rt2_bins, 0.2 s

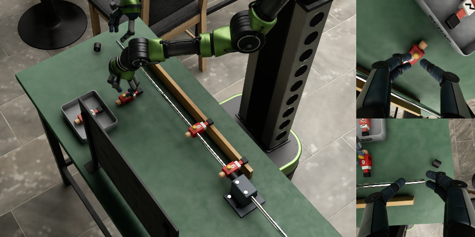R 453 -280 121, 50 2 -87, 5 -100 0, 42, tips 0 -30 145, 12 29 147, -12 29 147. L 543 -83 56, 0 0 -100, 65 -76 0, 17, tips 0 18 145, 12 -17 146, -12 -16 146. Base. Camera 997 988 1530, -31 -48 -82, -85 53 1

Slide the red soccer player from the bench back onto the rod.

0 128 128 128 128 128 128 170 128 128 128 128 128 128 128 128 128 128 128 121 128 128 128 220 128 128 128 128 128 128 128 128 128 128 128 128
